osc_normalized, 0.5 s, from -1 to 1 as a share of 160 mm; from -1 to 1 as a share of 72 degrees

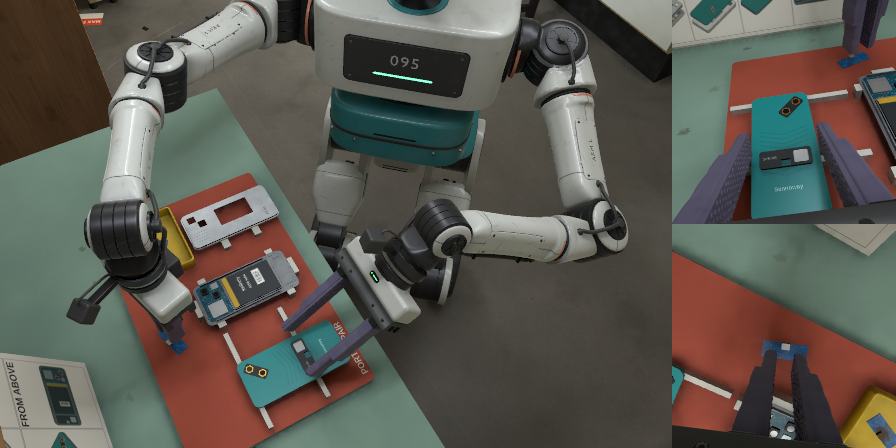R 619 -250 49, 0 0 -100, -49 -87 0, 16. L 604 -52 57, 53 -60 -60, -74 -67 0, 66. Camera 931 60 870, -55 -12 -83, -23 97 1

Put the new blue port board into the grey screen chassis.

[0.019, -0.015, -0.033, 0.000, 0.000, 0.000, 0.75, 0.002, 0.008, -0.010, 0.000, 0.000, 0.000, -0.03]
